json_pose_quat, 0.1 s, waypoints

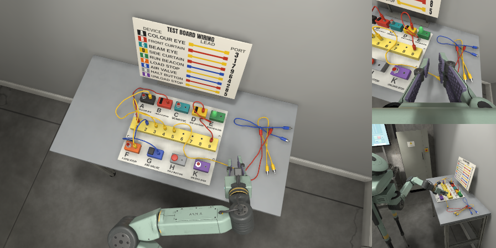R 700 111 1016, 74 27 -62, 42 -90 11, 21. Base. Camera 437 179 2020, 31 15 -94, 42 -91 -1
{"arm": {"position": [0.700, 0.111, 1.016], "rotation": [0.046, -0.874, -0.216, -0.433], "gripper": 0.021}, "base": [0.000, 0.000, 0.000]}

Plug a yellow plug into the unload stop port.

{"arm": {"position": [0.702, 0.098, 0.985], "rotation": [-0.168, -0.866, -0.376, -0.285], "gripper": 0.024}, "base": [0.000, 0.001, 0.000]}
